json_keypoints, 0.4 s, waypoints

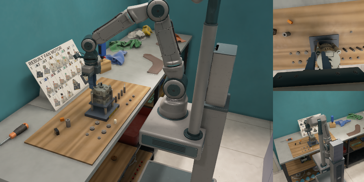R 460 127 177, -1 0 -100, -2 -100 0, 17. Base. Camera -165 1176 827, 30 -82 -49, -93 -36 2
{"arm": {"points": [461.8, 126.1, 297.5, 460.8, 145.0, 177.5, 460.1, 108.1, 177.4]}, "base": [0.0, 0.0, 0.000]}

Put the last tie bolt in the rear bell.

{"arm": {"points": [451.9, 85.5, 332.0, 451.2, 105.9, 212.0, 450.3, 66.0, 211.9]}}
